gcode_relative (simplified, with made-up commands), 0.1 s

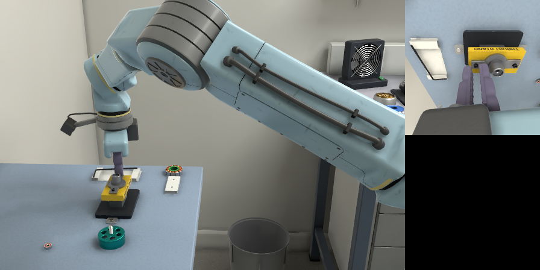R 580 -348 70, 0 0 -100, -22 97 0, 10. Base. Camera 360 487 502, 6 -92 -40, -100 -6 -1

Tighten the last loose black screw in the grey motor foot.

G91 G1 X0.8 Y0.8 Z0.4 A-0.3 B0.0 C12.9 S10.0
